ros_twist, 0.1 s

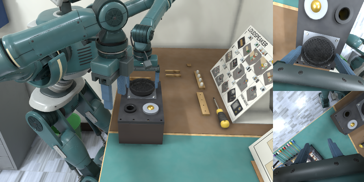R 382 -312 309, 0 1 -100, 5 100 1, 56. L 336 1 145, 1 0 -100, -94 -34 -1, 100. Base. Camera 610 -732 656, -31 76 -57, 93 38 0

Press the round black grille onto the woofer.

right_twist: {linear: {x: 0.000, y: 0.000, z: 0.000}, angular: {x: 0.00, y: 0.00, z: 0.00}}
right_gripper: {position: 0.056}
left_twist: {linear: {x: 0.000, y: 0.000, z: 0.000}, angular: {x: 0.00, y: 0.00, z: 0.00}}
left_gripper: {position: 0.090}
cmd_vel: {linear: {x: 0.000, y: 0.000}, angular: {z: 0.00}}
